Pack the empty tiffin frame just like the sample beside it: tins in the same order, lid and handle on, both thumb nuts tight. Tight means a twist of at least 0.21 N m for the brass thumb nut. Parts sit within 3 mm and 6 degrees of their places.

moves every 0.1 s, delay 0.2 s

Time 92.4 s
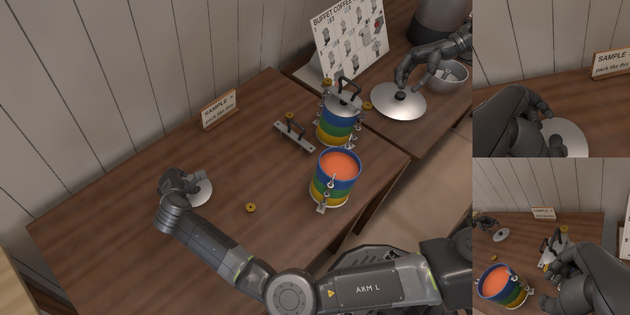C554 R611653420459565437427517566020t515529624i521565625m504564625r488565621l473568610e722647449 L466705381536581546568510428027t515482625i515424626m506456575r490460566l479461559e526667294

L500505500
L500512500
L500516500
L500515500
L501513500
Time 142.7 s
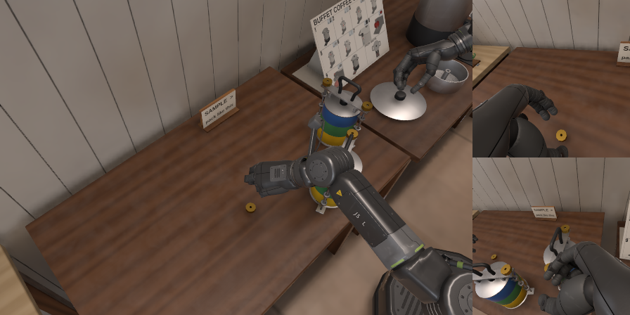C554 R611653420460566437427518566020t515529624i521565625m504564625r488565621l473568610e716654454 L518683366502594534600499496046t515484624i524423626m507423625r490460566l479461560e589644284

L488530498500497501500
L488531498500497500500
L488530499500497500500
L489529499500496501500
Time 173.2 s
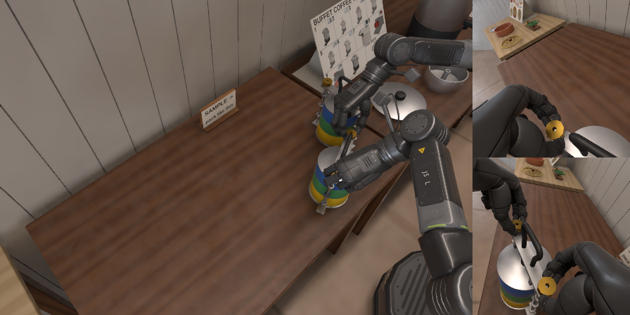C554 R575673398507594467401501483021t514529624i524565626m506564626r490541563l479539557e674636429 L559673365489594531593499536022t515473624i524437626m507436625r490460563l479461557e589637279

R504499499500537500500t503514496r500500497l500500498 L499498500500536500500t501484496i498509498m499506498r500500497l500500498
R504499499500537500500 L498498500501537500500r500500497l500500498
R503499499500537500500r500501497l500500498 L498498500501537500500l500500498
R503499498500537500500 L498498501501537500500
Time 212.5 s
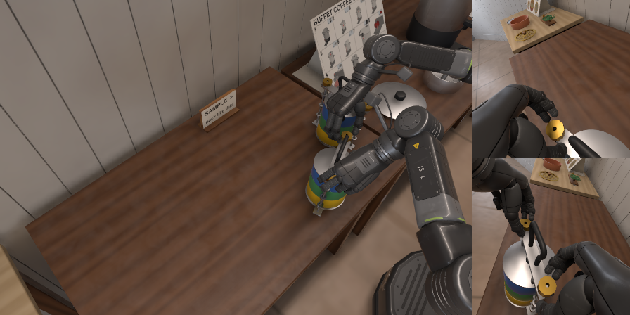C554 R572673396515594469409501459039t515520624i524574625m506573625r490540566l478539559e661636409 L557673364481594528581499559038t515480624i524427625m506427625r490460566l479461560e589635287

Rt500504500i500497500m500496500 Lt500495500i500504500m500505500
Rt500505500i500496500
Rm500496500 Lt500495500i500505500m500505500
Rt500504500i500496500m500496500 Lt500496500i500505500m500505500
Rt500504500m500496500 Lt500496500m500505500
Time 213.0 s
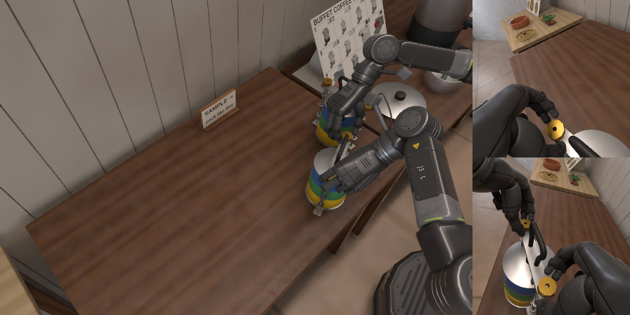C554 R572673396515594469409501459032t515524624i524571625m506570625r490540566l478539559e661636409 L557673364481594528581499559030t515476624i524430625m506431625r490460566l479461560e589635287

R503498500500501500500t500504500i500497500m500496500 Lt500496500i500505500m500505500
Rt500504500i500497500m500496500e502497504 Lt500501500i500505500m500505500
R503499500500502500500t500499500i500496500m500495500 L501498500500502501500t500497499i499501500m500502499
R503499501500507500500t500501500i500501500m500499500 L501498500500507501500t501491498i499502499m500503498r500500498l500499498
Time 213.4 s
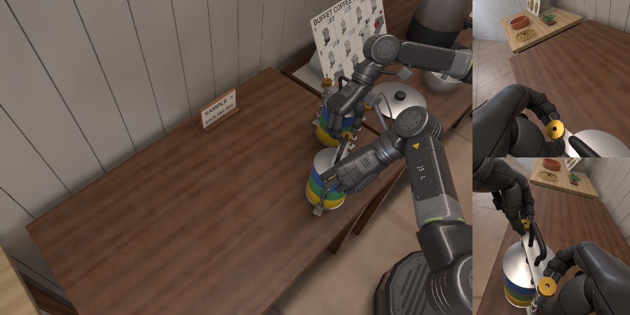C554 R572673396515594469408501460025t515527624i524568625m506566625r490540566l478539559e662636411 L557673364481594528581499559024t515474625i524435626m506435626r490460566l479461560e589635287

R503499501500514500500t501507499i499499500m500498499r500500499 L501498500500514500500t501484496i499504498m500505497r500500497l500500497
R504499501500523500500t502514497i499497499m500496498r500500497l501501498 L500498499500523500500t501484496i499506498l501500497
R504498500500529501500t502515495i499494498m500494497 L499498499500529500500i499507498m500506498r500500497l501500497
R504498499500533501500t502513496i499494498r500500497l501501497 L499498499501534500500r500500497e504501464
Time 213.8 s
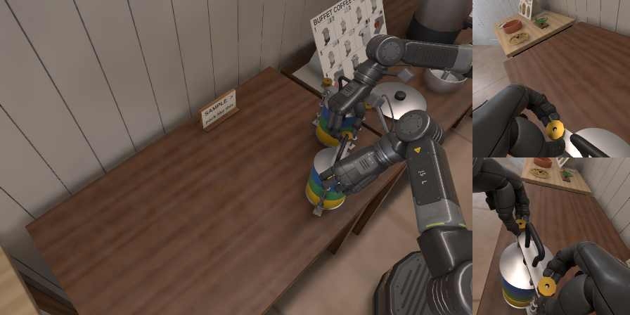C554 R572673397511594467404502473023t515528625i524567625m506565625r490540565l478539559e668636422 L557673364485594530588499547022t515472624i524435625m506436625r490460564l479461558e589636281

R504499498500535501500t502514496i499492498m499493497r500500497 L499498499501535500500l500500498
R504498498500537501500i499493499l500500498 L499497499501536501500r500500497l500500498
R503498498499537500500r500500497l500500498e503470496 L498498500501536501500
R503499498499537500500m500493498l500500498 L498498500501536500500r500499497l500499498
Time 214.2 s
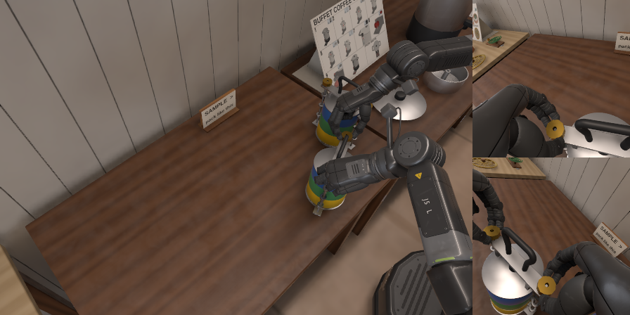C554 R572673397494594467402501520021t514530624i523566625m506564625r490540562l479540556e676628431 L557673364501594534600499500022t516472624i524435625m506436625r490460561l479461555e591637267

R503499498500536500500r500501497l500501498 L499497501501536500500
R502499498501537500500 L499497501501536500500
R502499498501537500500r500501498l500501498e482489472 L499497502501536500500t499486496r499499498l500499498
R502499498501538500500 L499497502501537500500
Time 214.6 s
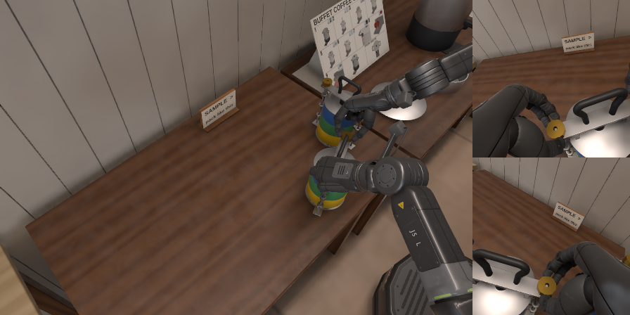C554 R573673396478594474425500566021t513529624i523566625m506565625r490541559l479540553e673618425 L556673363517594530587500451021t516472624i524435625m506437625r490459558l479460553e592639262

R502499498500538500500t506514496m499491496r499501498l500501498e477509467 L499497502501537500500
R502499497500538500500e476523468 L500497502501537500500r500498499l500499499
R502499498500536499500e474530464 L500497503501536500500
R502499498500531499500e479525464 L501497502501531500500
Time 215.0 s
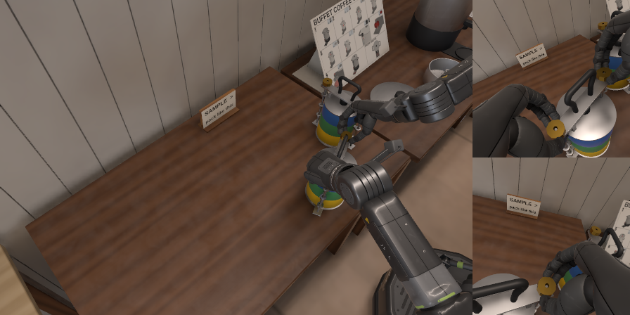C554 R572673396467594489469500595021t514529624i523566625m506564625r490542556l478542551e665621413 L556673364530594518551500414021t516472624i524435625m506437625r490459556l478459551e591642269

R502499498500524499500 L502497502500524500500
R503499499500515499500t503515496m500494498r500501500 L502496501500514500500
hold
hold
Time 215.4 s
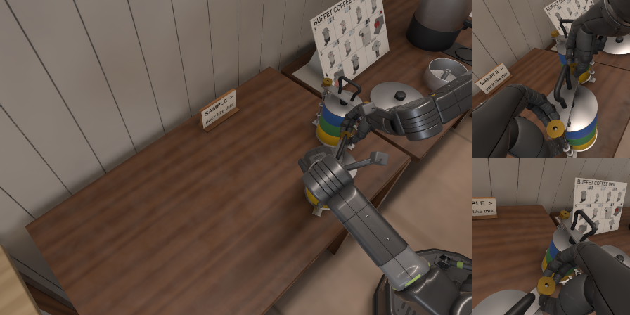C554 R572673395466594503507499600020t515529624i523566625m506563625r490542556l478542551e659627401 L555673364534594506513501401021t516472624i524435625m506437625r490457556l478458551e589643280

hold
L502497500
hold
R503499501
hold
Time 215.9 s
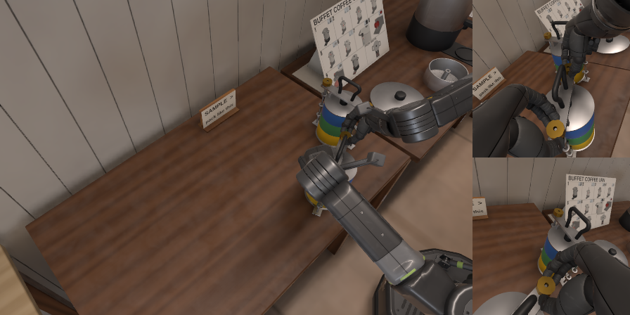C554 R572673395467594504510500600020t515529624i524566625m506563625r490543556l478542551e659627401 L555673364535594505511501401021t515472624i524435625m506436625r490457556l478458551e589643280

hold
Rt501512497i499494498m500496498 Lt499488497i499507498m500506498
Rt500505499i500498499m500498499 Lt500495499i500503499m500502499
Rt500499500i500501500m500501500 Lt500501500i500499500m500499500
R503499501500499500500t500499500 L501497500500498500500m500499500
R502499501500491500500t500499500i500502500m500502500 L502498499500490500500t500502500i500498500m500498500
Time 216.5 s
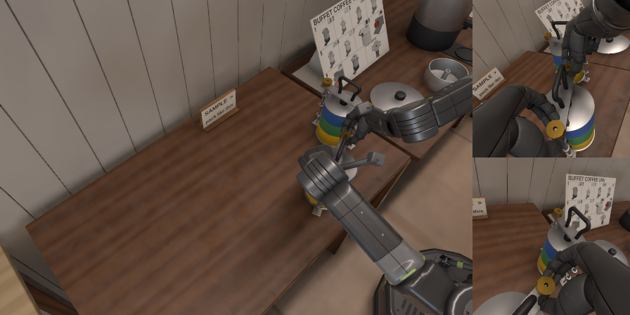C554 R573673396467594504510500600022t515528624i524566625m506563625r490543556l478542551e659627401 L555673364535594505511501401023t515473624i524434625m506435626r490457556l478458551e589643280

R501499502500481501500t500499500i500503500m500503500 L502499499499481500500t500502500i500498500m500498500
R501498504499470501500t500496500i500505500m500506500e516508539 L502500498499469500500t501504500i500495500m500495500e504495466
R500498504499462500500t500493499i500505500m500508500r500498503l500499501e520511544 L503500498499461501500t500506500i500494500m500493500r500501502l500501501
R500498504500459500500t500494500r500498506l501498505 L504499498500458501500r500502506l501502505
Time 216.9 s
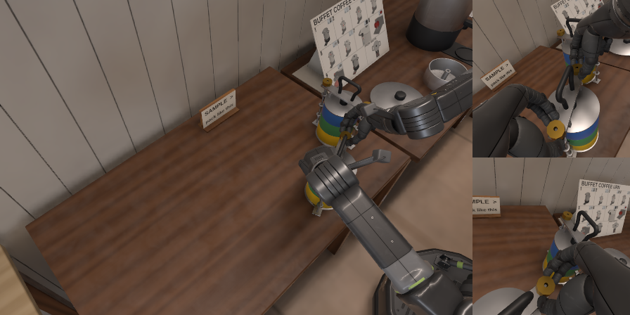C554 R573673396467594495485500599028t515525624i524570625m506567625r490543556l478542551e663628411 L555672364532594513537500407029t515475624i524431625m506433626r490457556l478458551e590642272

R499498503500458501500r500499505l500498504 L504499498500458500500r500502505l500502504
R499498503499458501500r500500503l501499506 L504499498500457499500r500502504l501502506
R499499502499458500500r500500502 L504500499500456499500r500502504e500500501
R499498502499459500500m500501501r500500502l501499504 L504499500500457500500l501500504
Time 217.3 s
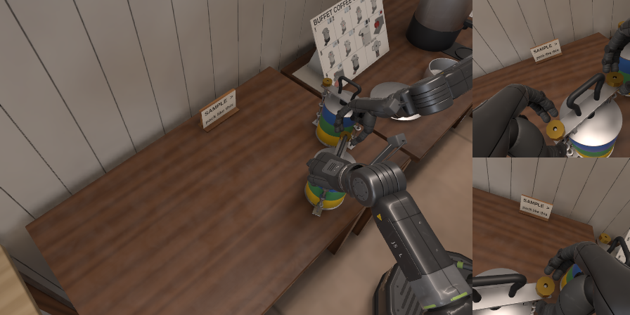C554 R572673397476594477432500573039t515519624i524573625m506573625r490541561l478540556e672632427 L556673363519594528583500445039t515480624i524426625m506427626r490459561l478460555e592638262

R499498501499459500500t500501500r500500502l500500502 L503498500500458500500r500500502l500500502
R499499501499460501500r500500502 L503498500499458500500r500500502
R498499501499461501500r500500502 L504499501499459500500r500499501l500500501
R498499501499461500500 L505500501499459500500r500499501e494491541
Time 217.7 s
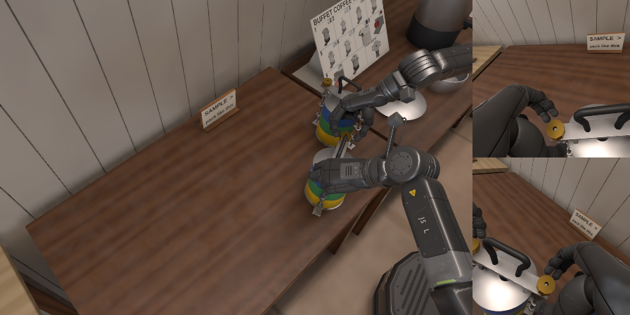C554 R572673397493594467403501524039t515520624i524573625m506574626r490541564l478539559e675638431 L556673363500594535600500501039t515480624i524426625m506427626r490461564l478461559e591638269

R499499499499464500500e477500470 L504500500499462499500r500499501e496489541
R500499498500470500500 L503498500499469499500e498494536
R501497499500479501500 L503498500499478500500
R503499499500490501500
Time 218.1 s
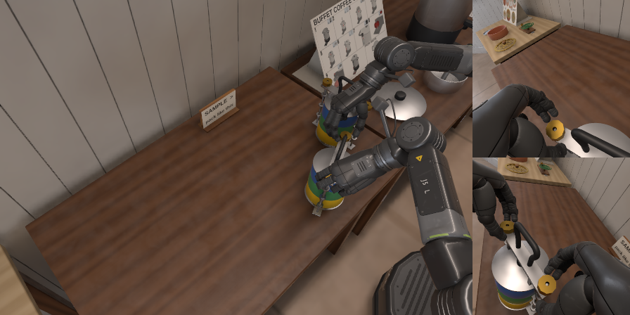C554 R571673397510594467403502474038t515520624i524573625m506574626r490541565l478539559e666639420 L556673364483594530586499551039t515480624i524426625m506427626r490460566l478461560e589635284

L502499501499497500500
L502499501
R502499500
hold
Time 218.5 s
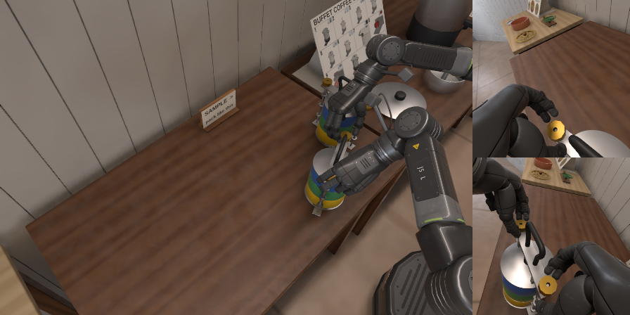C554 R572673397513594467406501466038t515520624i524573625m506574626r490541565l478539559e664638416 L557673364480594527581500559039t515480624i524426625m506427626r490460566l478461560e589635287

hold
R501499499
hold
hold
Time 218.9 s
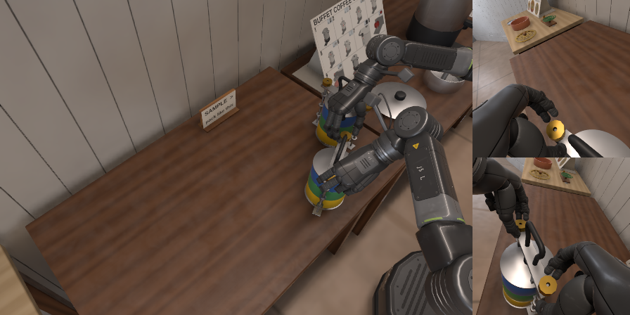C554 R571673397513594468406501466038t515520624i524573625m506574626r490541565l478539559e664638416 L557673363480594527581500559039t515480624i524426625m506427626r490460566l478461560e589635287

R502498500
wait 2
Rt500503500i500498500m500497500e499495497 Lt500497500i500503500m500504500
Rt500505500i500495500m500494500 Lt500495500i500505500m500506500
Rt500505500 Lt500495500i500505500
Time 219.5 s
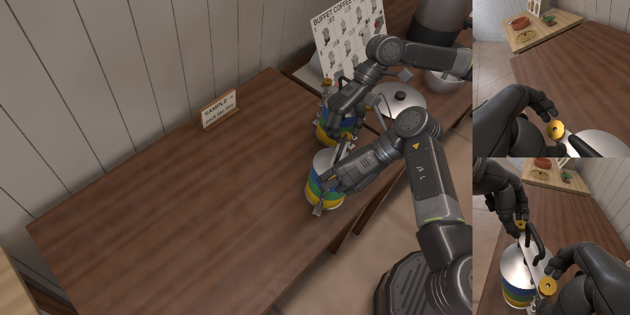C554 R571673396513594467406501466038t515520624i524573625m506574626r490541565l478539559e664638415 L557673363480594527581500559039t515480624i524426625m506427626r490460566l478461560e589635287

Rt500504500i500495500m500494500 Lt500495500i500505500m500506500
R502499500500501500500t500504500i500495500m500494500 Lt500496500i500505500m500506500
Rt500504500i500495500m500494500 L501498500500501500500t500499500i500505500m500506500
Rt500504500i500501500m500500499 Lt500501500i500505500m500501500
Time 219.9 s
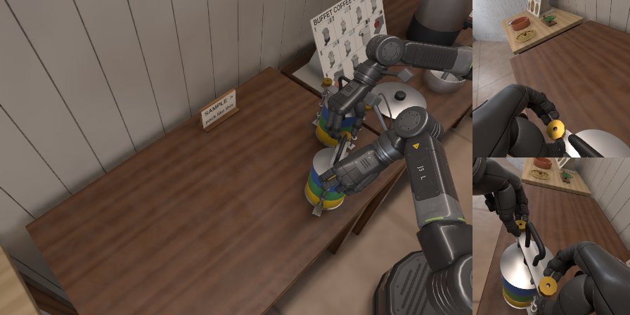C554 R571673396513594467406501466027t515526624i524568625m506567626r490541565l478539559e664637415 L557673363480594527581500559027t515475624i524433625m506434626r490460566l478461560e589635287

R503499500500501500500t500501500i500499500m500497499 L502498500500501500500i500506500
R503499501500507500500t500506498i499496499m500495498l501500499 L502499500500507500500t501497500i500501500m500503499
R503499501500514500500t501511497i499492498m500492497r500500497l501500497 L501499500500515500500t501491498i499503498m500506498r500500499l501500499
R504499501500523500500t501514496i499492498m500491497e520497530 L500498500500524500500t501488497i499505497m500507497r500500497l501500497
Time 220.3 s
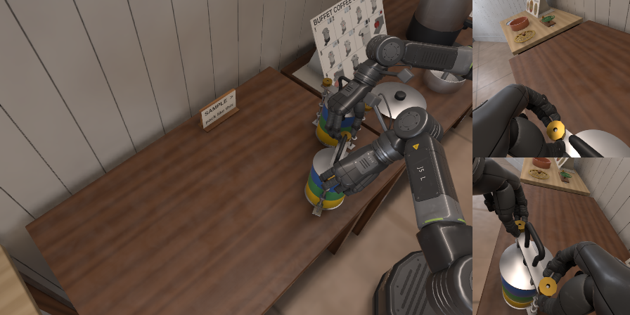C554 R571673396512594467405501468024t515528625i524567626m506566626r490541565l478539559e665638418 L557673363481594527582500557025t515476625i524437626m506436626r490460566l478461560e589635286

R504499500500531501500r500500497 L499498500501532500500i499506498
R505499500500534501500r500500497l500500498 L499497500501535500500r500500497e504503463
R504499499500535500500l501500498 L499497500501536500500t500489498r500500497l501500497
R504499499500535500500r500500497l501501498 L499497500501537501500
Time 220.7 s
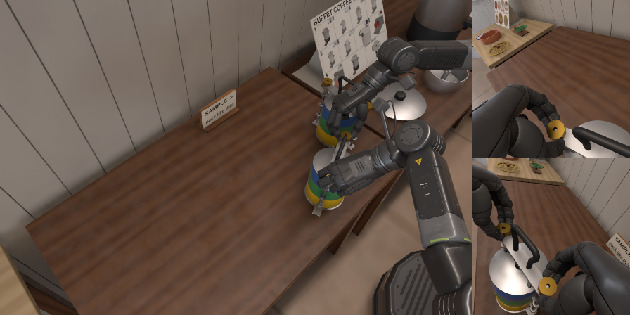C554 R571673396499594466400501503021t515529624i524565625m506564626r490541562l479539557e674634430 L556673363493594533597499523022t515474624i524436625m507438625r490460563l479461557e590636273

R504499498500535500500i498492498r500501497l500501498 L499498500501536501500t500488497i499507498m499506498r500500497
R504499498500536500500 L499497501501537500500t500490497i499506498r500500497l500500498
R503499498500536500500t502513496r500501497l500500498 L499497501501537500500t499488497i499507498l500500498e503502490
R502499498500535500500 L499497501501536500500t500487497i499508498m500506498r500499498l500500498
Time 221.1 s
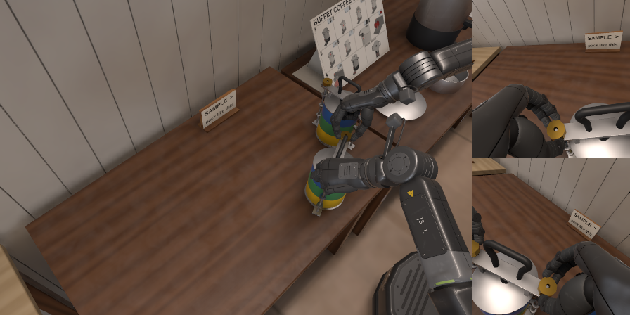C554 R572673396483594471414500551021t515529624i524565625m506565626r490541559l479540554e675625429 L556673363510594532596500472021t515473624i524436625m506438625r490460560l479461555e592638263

R502499497500536500500i499493498l500501498 L499497502501536500500t499486496l500499498
R503499497500536500500 L499498502501536500500m500506498r499499499
R502499497500536500500t504514496r499501499e478511467 L500497502501536500500r499499499
R502499497500536500500e476522464 L500497502500537501500t500488497l500499499
